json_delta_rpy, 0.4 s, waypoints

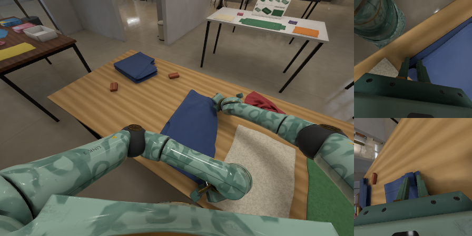R 678 -180 870, 76 11 -64, -38 -73 -57, 20. L 233 -77 866, 14 25 -96, 93 31 21, 20. Base. Camera 122 6 1420, 60 5 -80, 8 -100 0

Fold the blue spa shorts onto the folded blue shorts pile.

{"right": {"position": {"x": -12.2, "y": -20.9, "z": 1.5}}, "left": {"position": {"x": -7.2, "y": -19.4, "z": 2.8}, "rotation": {"roll": -4.7, "pitch": 3.1, "yaw": -1.5}}}
